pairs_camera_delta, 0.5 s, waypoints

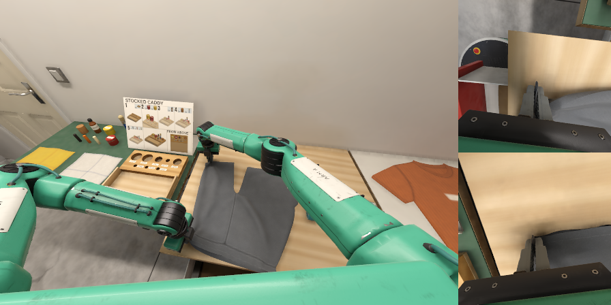R -106 44 865, 0 70 71, 99 9 -9, 5. L -164 329 578, 0 70 72, 23 -70 68, 4. Base. Camera 820, 0 -70 -71

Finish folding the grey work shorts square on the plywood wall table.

R: position x=+13 y=-58 z=-76 rotation rx=+0.0 ry=-0.1 rz=+0.0 grip=-1 | L: position x=+0 y=+0 z=+0 rotation rx=-0.1 ry=+0.0 rz=+0.1 grip=-1 | base forward=+0 left=+0 turn_left=+0.0
